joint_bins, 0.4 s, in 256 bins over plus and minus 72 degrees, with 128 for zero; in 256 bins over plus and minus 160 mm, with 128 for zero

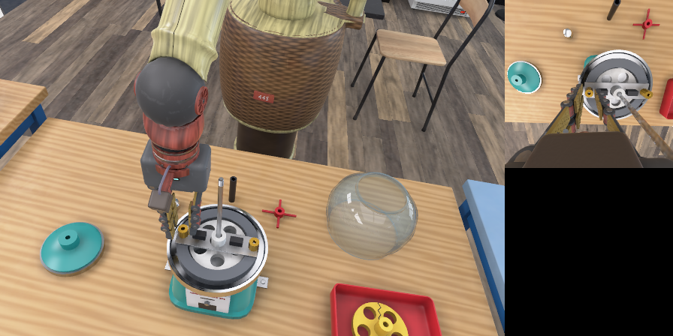R joints 2 38 28 68 0 46 167, 724 -29 886, 0 0 -100, -18 98 0, 24. Torso joints 262. Base. Camera 1051 135 1422, -68 -11 -73, -26 96 9

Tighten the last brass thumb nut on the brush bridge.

128 127 128 129 128 127 71 47 128 128 128 128
